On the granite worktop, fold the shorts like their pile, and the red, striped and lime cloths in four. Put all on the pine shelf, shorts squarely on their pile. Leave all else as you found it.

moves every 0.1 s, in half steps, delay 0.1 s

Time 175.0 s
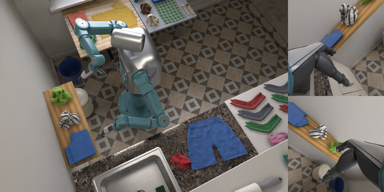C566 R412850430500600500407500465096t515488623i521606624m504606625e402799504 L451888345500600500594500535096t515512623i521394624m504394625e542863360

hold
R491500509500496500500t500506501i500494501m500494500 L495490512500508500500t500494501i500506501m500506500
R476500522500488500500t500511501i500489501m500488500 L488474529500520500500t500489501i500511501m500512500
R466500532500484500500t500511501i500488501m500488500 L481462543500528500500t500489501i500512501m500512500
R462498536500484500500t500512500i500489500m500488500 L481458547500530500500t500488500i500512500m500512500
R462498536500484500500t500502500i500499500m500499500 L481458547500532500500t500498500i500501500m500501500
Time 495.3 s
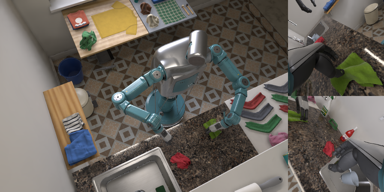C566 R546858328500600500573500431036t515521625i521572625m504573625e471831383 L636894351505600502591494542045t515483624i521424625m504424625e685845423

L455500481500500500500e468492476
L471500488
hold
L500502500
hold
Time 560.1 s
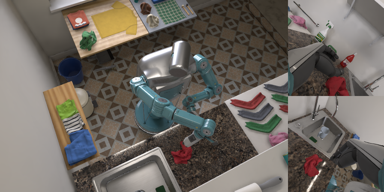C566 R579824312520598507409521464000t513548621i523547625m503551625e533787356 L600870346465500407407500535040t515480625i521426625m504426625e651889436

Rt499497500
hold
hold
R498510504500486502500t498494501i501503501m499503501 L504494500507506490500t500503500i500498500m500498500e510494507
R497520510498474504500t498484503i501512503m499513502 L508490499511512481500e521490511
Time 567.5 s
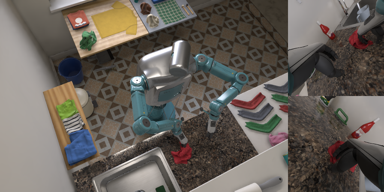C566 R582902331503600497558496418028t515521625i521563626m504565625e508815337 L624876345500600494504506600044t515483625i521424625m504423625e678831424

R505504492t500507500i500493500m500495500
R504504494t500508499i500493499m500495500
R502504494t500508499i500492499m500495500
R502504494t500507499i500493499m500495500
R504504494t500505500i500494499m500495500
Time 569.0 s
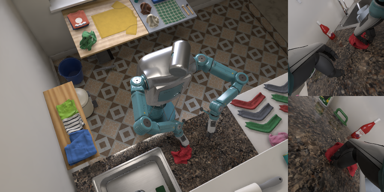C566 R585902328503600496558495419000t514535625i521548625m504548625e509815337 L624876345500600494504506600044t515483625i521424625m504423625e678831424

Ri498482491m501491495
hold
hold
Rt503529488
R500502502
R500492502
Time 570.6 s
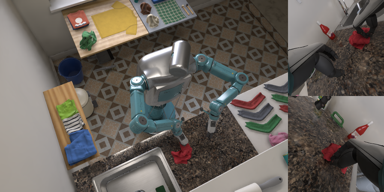C566 R581892328503600496558495419000t515536625i521548625m508548625e503809338 L624876345500600494504506600044t515483625i521424625m504423625e678831424

hold
R484486497 L492506497
R470470494 L484512493
R462462493 L480516493
R462462493502500502500e447490507 L478516493
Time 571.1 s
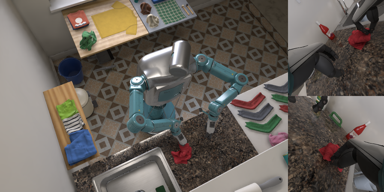C566 R577888328503600496558495419000t515536625i521548625m508548625e499807338 L622877344500600494504506600044t515483625i521424625m504423625e677832422

R464464494e447490509 L480516493
R464464494 L480514493
R462464493 L480514493
R464464494 L482512493
R478478497 L488510495
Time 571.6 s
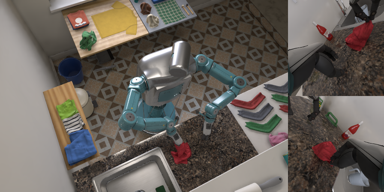C566 R567878326502600497558496418000t515536625i521548625m508548625e483802342 L616881342500600494504506600044t515483625i521424625m504423625e674835417

R492492497 L496504498
hold
R500500500500500502500
R500500500
hold
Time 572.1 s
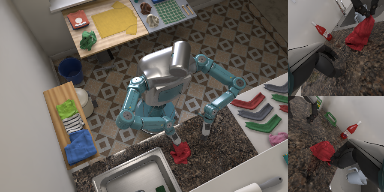C566 R565877326501600497558497418000t515536625i521548625m508548625e482802342 L616882341500600494504506600044t515483625i521424625m504423625e673835417

R500500500 L496502498
R496496498 L480508495500498500500
R492492495500498500500 L462514491500494500500
R490490495 L453518489500492500500
R490490495500498500500 L453518487500492500500
R490492497500498500500 L455518487500492500500
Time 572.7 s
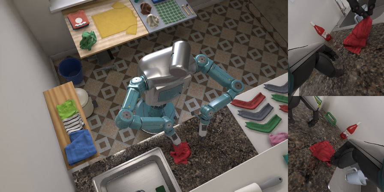C566 R564875325501600497559497419000t515536625i521548625m508548625e480801343 L608885339500600494500506600044t515483625i521424625m504423625e667838409

R490492497 L455518489500492500500
R490492497500498498500 L455518489500492500500
R490490495 L455518489500492500500e460506465
R492490495500496500500 L453518489500492500500
R492490495 L457516489500494500500
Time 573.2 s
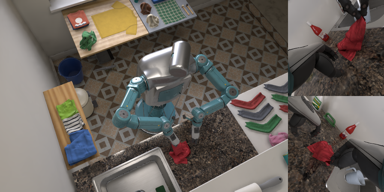C566 R562873324502600497560496420000t515536625i521548625m508548625e476801345 L597889336500600494493506600044t515483625i521424625m504423625e657841400

L474512494
L492504497
hold
hold
hold
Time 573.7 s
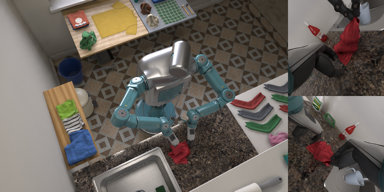C566 R561872324502600497561497421000t515536625i521548625m508548625e475801345 L592891335500600494491506599044t515483625i521424625m504423625e654842398

hold
L496512494500496500500
L493524487500494500500
L491532485500492500500
L489532485500494500500
L489530485500494500500
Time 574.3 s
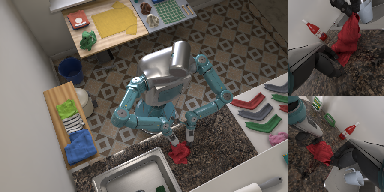C566 R561872324502600497561497421000t515536625i521548625m508548625e475801345 L590897332501600495486505599044t515483625i521424625m504423625e651846396

L491528485500494500500
L495520490
L498508496498498500500
hold
hold
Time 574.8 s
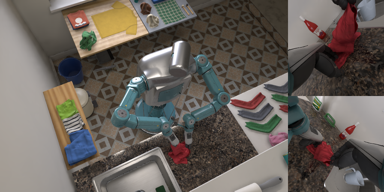C566 R561872324502600497561497421000t515536625i521548625m508548625e475801345 L589901330501600494483506598044t515483625i521424625m504423625e648848395

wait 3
L500502500
L500506500
L500508500
L500508500
L500508500
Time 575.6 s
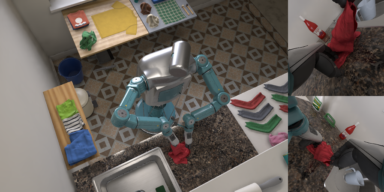C566 R561872324502600497561497421000t515536625i521548625m508548625e475801345 L589902330501600494483506598044t515483625i521424625m504423625e648849396

L500508500
L500510500
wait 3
L502508500
hold
hold
Lt500494500i500504500m500505500
L502506496
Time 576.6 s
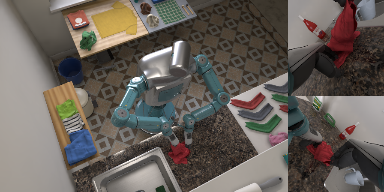C566 R561872324502600497561497421000t515536625i521548625m508548625e475801345 L589902330500600494484506598045t515483624i521424625m504424625e648849396

L502506494502500498500i500504500m500505500
L503506490i500504500m500505500
L503506490t500495500i500504500m500505500
L503506492t501495500i500504500m500505500
L505506492t501494500i500504500m500506500
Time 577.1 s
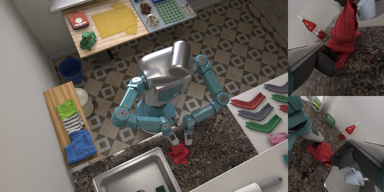C566 R561872324502600497561496421000t515536625i521548625m508548625e475801345 L589902329501600496484504599034t514480625i521431625m504432626e647849395

L505506492t501493500i500504501m500506500
L503506492i500504501m500506500
L503506492t500493500i500505500m500506500
L503506492t500492499i500507499m500506499
L503508490t500492499i500507499m500506499
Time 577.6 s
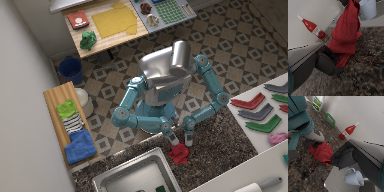C566 R561872324502600497561496421000t515536625i521548625m508548625e475801345 L590902327501600496484504599022t515476625i521437626m504440626e646849395

L503506490t500493499i500506500m500505500
L503506492t500494500i500504500m500504500
L503506492t500494500i500505500m500505500
L503506492t500494500i500505500m500505500
L502508494t500493499i500505500m500505500
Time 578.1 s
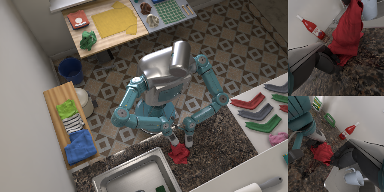C566 R561872324502600497561496421000t515536625i521548625m508548625e475801345 L590902325501600495484505599005t515468625i521446626m504449625e645849394

Lt500492499i500506499
hold
Lt500494500
Lt500494500
Lt501493500
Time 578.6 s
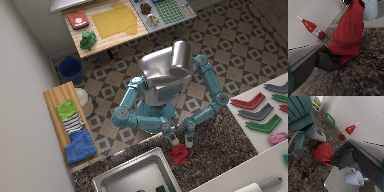C566 R561872324502600497561496421000t515536625i521548625m508548625e475801345 L590902325501600495484505599000t514462625i521451625m504453625e645849394

Lt501491499
Lt501490497i500504499m500502499
Lt502479492i499512495m501506497
Lt504470485i497520490m501510494
Lt504468483i496522489m501510494
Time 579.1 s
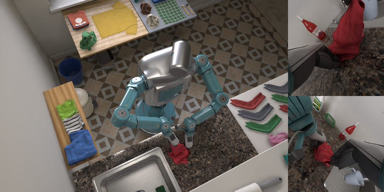C566 R561872324502600497561497421000t515536625i521548625m508548625e475801345 L590902325501600495484505599000t514457625i523451625m504455625e645849394

hold
L502504500t504472486i496521490
L504494502t504475487i496519490m500508495
L506480506t504476488i497518491m500507496
L509470509t504477489
